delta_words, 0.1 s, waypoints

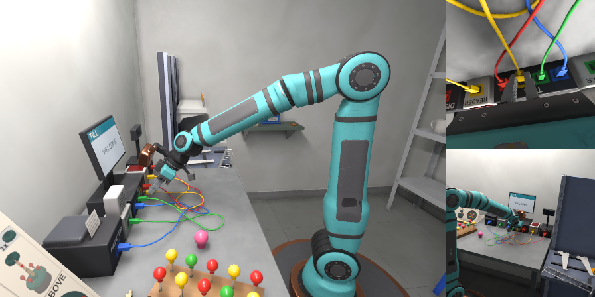R -254 437 745, -61 78 -8, 12 0 -99, 16. Camera 1249, 1 34 94, 100 -3 0

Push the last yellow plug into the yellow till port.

R right 0 tipaway 0 close 16
